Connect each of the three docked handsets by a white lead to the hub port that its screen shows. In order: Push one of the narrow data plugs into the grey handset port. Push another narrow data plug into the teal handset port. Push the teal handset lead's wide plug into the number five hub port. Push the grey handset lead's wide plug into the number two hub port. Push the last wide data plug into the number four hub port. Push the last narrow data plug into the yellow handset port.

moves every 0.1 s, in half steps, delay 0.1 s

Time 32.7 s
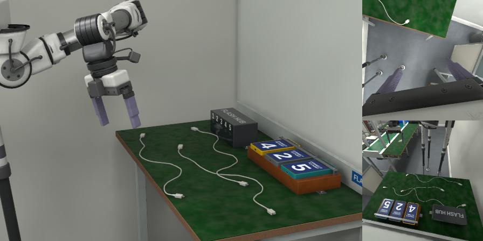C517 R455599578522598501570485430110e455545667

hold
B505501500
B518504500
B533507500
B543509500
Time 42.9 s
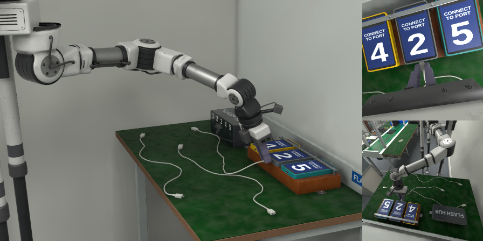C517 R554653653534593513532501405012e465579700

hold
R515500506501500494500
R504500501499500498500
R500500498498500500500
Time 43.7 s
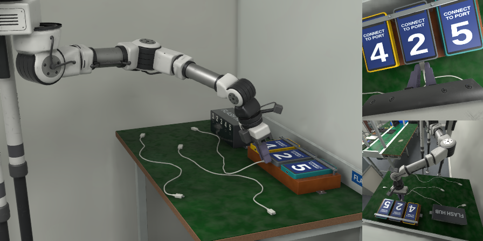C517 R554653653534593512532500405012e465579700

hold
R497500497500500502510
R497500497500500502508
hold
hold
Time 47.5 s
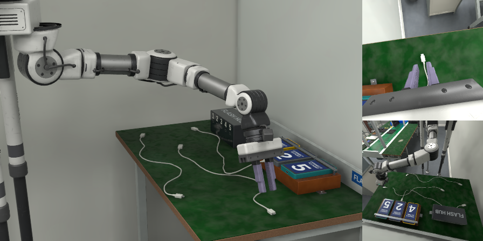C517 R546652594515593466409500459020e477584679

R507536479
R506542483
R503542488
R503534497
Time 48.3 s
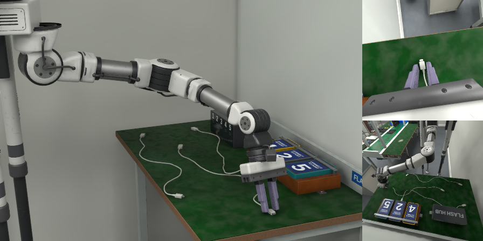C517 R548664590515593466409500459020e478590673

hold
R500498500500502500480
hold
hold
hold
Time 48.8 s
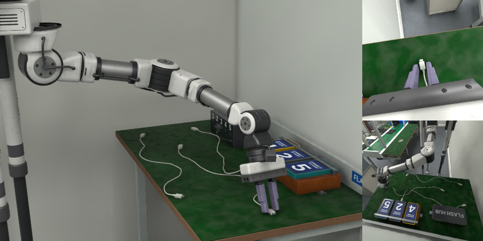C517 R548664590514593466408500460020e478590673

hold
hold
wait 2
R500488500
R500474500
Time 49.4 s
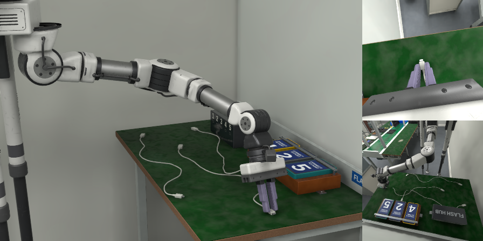C517 R548664590514593466408500460012e478590673

R501450502500498500500
R501434506500492500500
R500430516502480500500
R503440530502466499500
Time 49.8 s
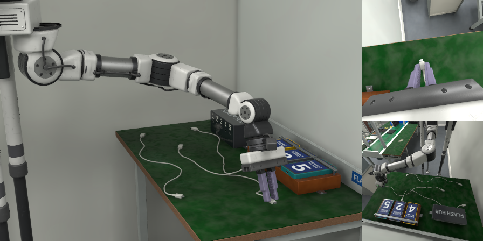C517 R548654590516593467409500458012e479585675

R506460545503450495500
R506480559506438493500
R504494567505432497500
R503498571502432499500e487484530
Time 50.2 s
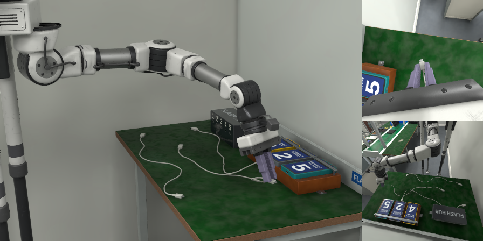C517 R549645599528593477429504430012e476576682

R503502573496432501500
R502504568489434503500
R502508560486434505500
R502516550486434505500
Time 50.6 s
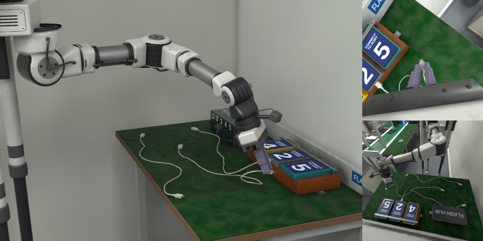C517 R549645614536593491471502404012e473574689

R504526542493438502500
R506530534502444500500
R507528522508456500500
R511522515508466500500
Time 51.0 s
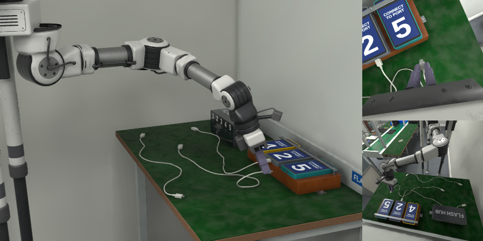C517 R550650623536593502515496401012e472576690

R511512507504480501500
R509504504502492500500
R506500501502498500500
R504500501
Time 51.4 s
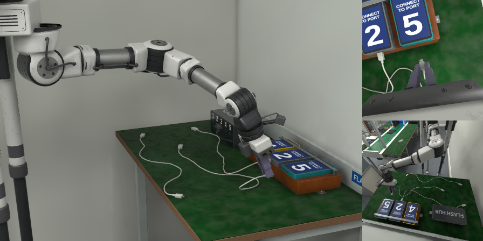C517 R552653625535593512531500405012e475577685

hold
hold
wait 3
R511500505
R522500510
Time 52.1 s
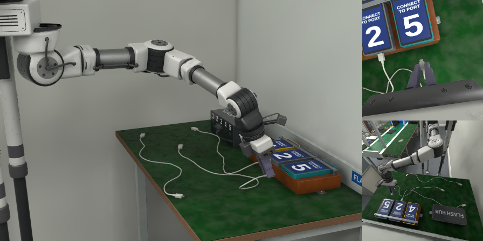C517 R552653626535593512532501405012e475577685

R530500511
R533500510
R529500509
R523500508
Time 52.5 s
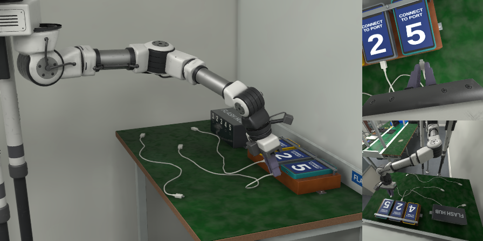C517 R559653628534593512532501405012e476578682

R516498504
R512498503
R512500503499500498500
R512500503499500496500
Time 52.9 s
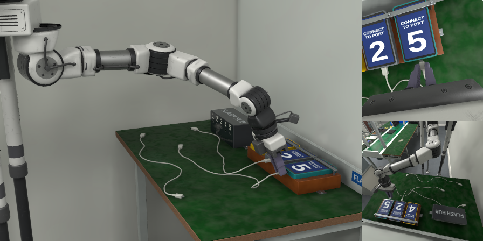C517 R561653629534593512532501405012e477578681

hold
R510500502
hold
hold
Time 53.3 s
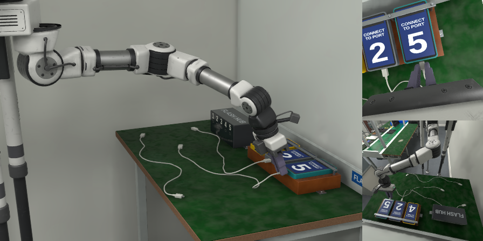C517 R562653629535593512532500405012e477579681

R514500503501500496500
R519502507501500494500
R523502508502500492500
R527502509502500490500
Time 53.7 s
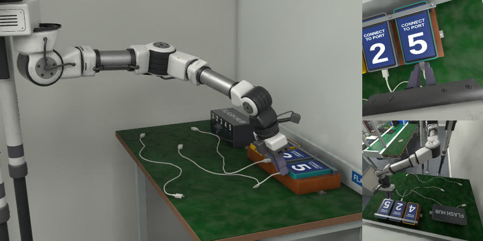C517 R562653629535593512532501405012e477579681

hold
hold
R516500504499500496500
R504500501498500500500
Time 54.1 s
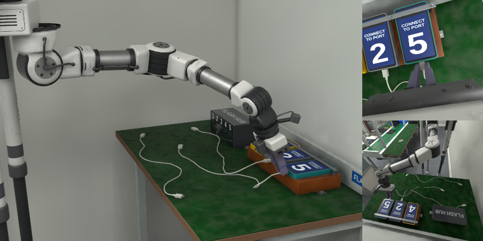C517 R562653629535593513532501405012e477579680

R500500500498500500500
R496500499
R496500499500500500500
hold
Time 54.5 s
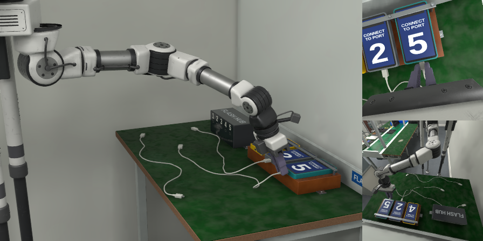C517 R562653629535593512532500405012e477579681

hold
R496500499500500502510
R496500499500500502508
hold
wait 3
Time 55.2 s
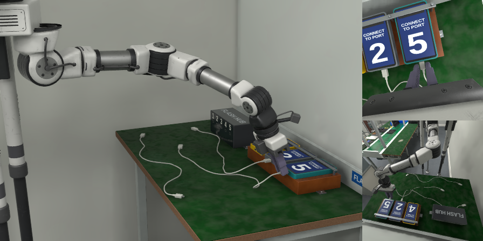C517 R562653629535593512532500405020e476579681

hold
hold
R498496500
R494490499
R490480500
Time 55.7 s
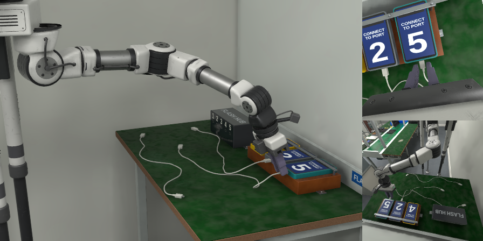C517 R562652629534593512532500405020e476579681

R483474502500498500503
R473474518498490500500
R460478536494484499500
R447486557490478498500
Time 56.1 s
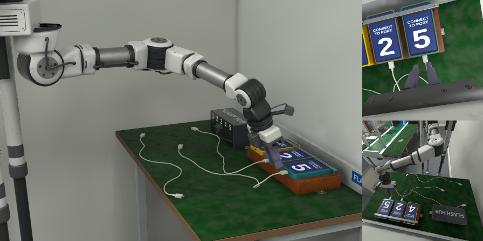C517 R557647631534593512536499407021e475576685

R438494576490474500500
R431498590490470500500
R427500595488470499500
R427500597488470497500
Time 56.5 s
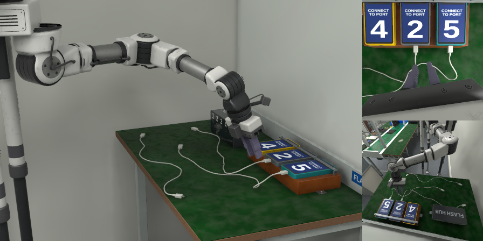C517 R543646647533594512554491416023e464574701

R427500597490470498500
R427502597490470498500
R427502597490470498500
R427500597488470497500
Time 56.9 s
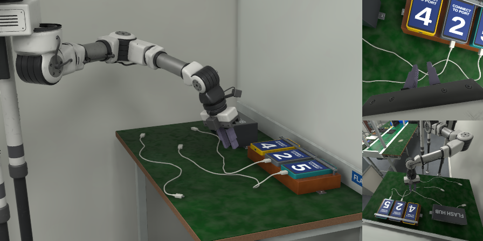C517 R527646668534593512570483431023e444575719

R427500597488470497500
R426502599492470498500
R424502599498468501500
R427500597503466503500
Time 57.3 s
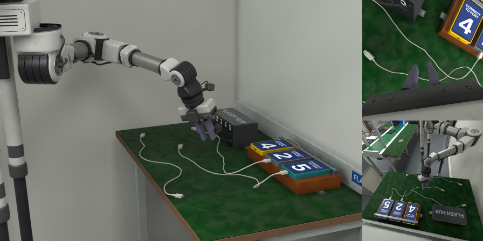C517 R511646688533594513583477449023e421576730

R429502596509466506500
R434506587513466514500
R441510574516466518500
R455516557514468520500
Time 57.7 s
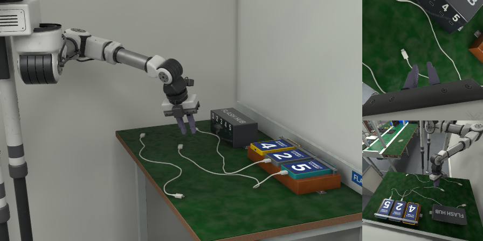C517 R496647707522594526594486470023e405573733

R467520541510474519500
R480520524505482514500
R489516510502488509500
R495512503
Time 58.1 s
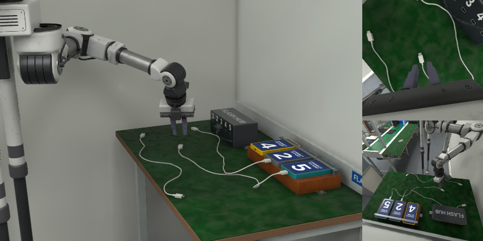C517 R490650715506594534599498486023e407572732

R500506500501498502500
hold
hold
R500502500
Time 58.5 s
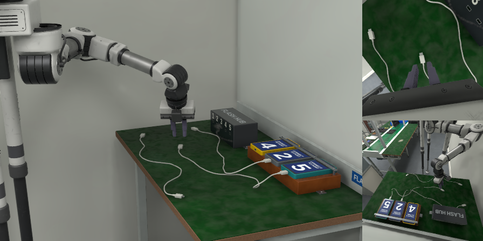C517 R490652715504594535599500488023e409573732

hold
R500500500
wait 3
R500510508
R502522517
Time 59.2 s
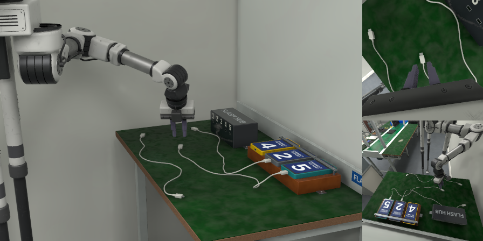C517 R490652715504594535599500488023e409573732

R503536521
R502542519
R502538511500500502500
R501530502
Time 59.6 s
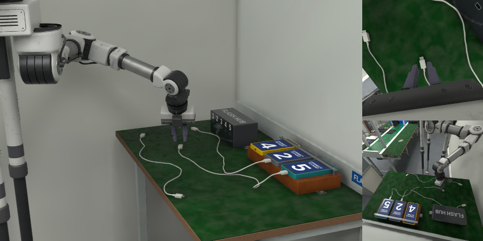C517 R490659719504594535599500488023e409577732

R500520500
R500512500
R500506500
R500502500
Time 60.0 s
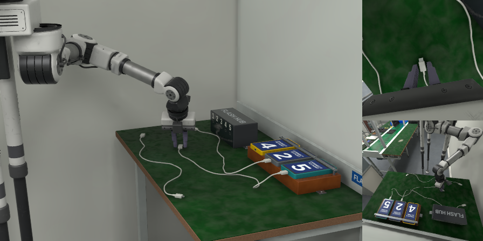C517 R490663719503594534599501488023e409579732

hold
R500500502500500500477
R500500500
hold
hold
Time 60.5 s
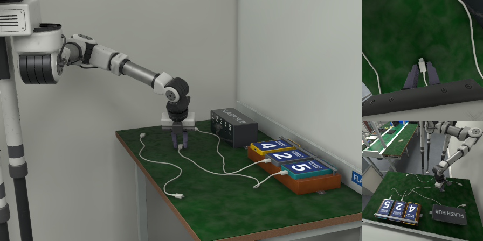C517 R490663719503594534599501488023e409579732

hold
hold
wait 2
R500490500
R500476500
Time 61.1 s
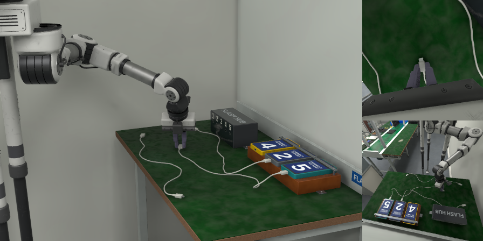C517 R490663719503594534599501488014e410579732

R500456500500502500500
R504444499500506498500
R515442497499518498500
R530450495499532496500
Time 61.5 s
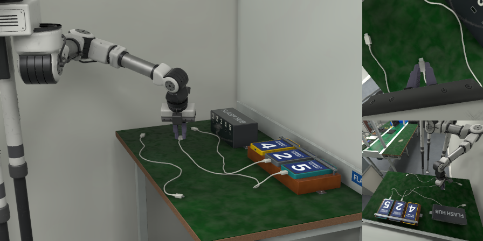C517 R491654719505594534599500485014e408574732

R546466491498546493500
R556482489496558493500
R565492487495564495500
R565500487497564497500
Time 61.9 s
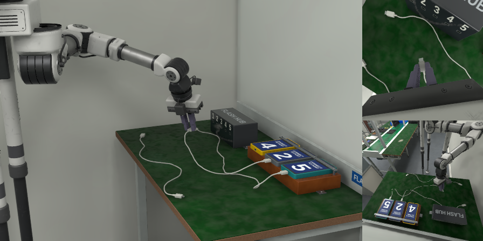C517 R501647717520594527587495451014e407570732

R559506488503562503500
R547512491509560504500
R539516493509556504500
R532520497507550504500
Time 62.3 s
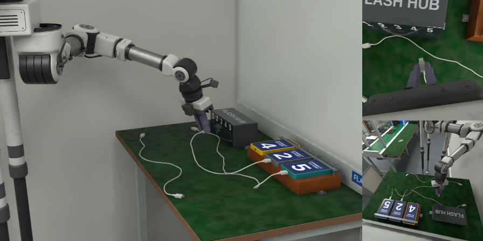C517 R512649715528594518557499418014e412570732

R525518500503540503500
R519514498500530500500
R512508501499518498500
R508504502
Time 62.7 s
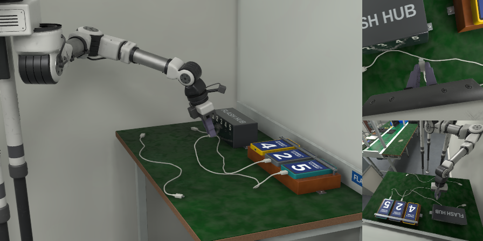C517 R518653715531594512533501406014e416572731

R505500503498502500500
R504500501
R502500500500500500500
hold
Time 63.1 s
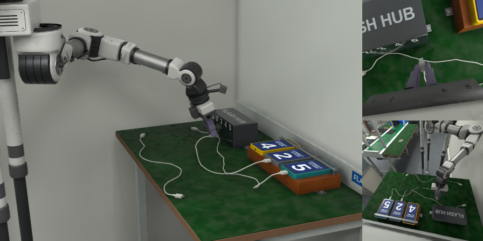C517 R519653715532594510531500405014e416573731

hold
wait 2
R511500505
R523500508
R533502510
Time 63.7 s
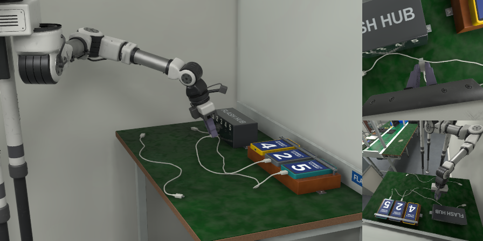C517 R519653716532594511531500405014e416573731

R534502512
R530502511
R523500508
R515500506500500498500
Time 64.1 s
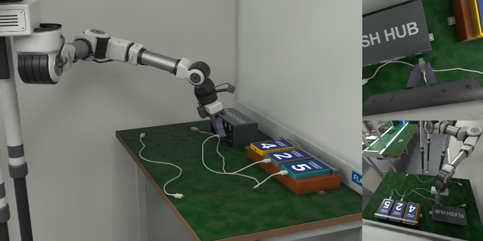C517 R527653718532594511531500405014e423575729

R511500505
R509500504500500498500
R512502503502500499500
hold
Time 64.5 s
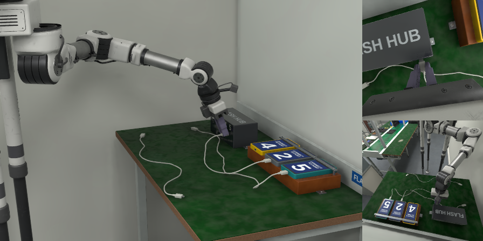C517 R528653719533594511531500405014e424575729

R506502501500500498500
hold
hold
R515502506501500496500
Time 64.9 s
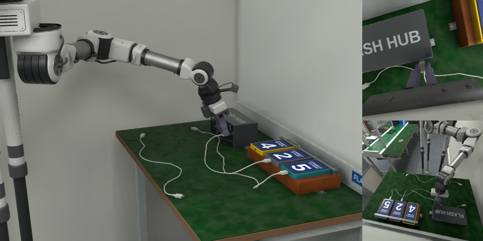C517 R529653719533594511531500405014e424575728

R523502508
R525502508501500494500
R527502509502500490500
R529502509
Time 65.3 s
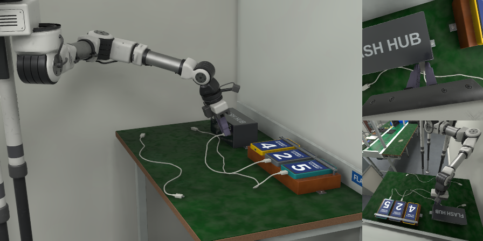C517 R530653719533594511531500405014e425575728

hold
hold
R515502506501500494500
R504500501500500498500
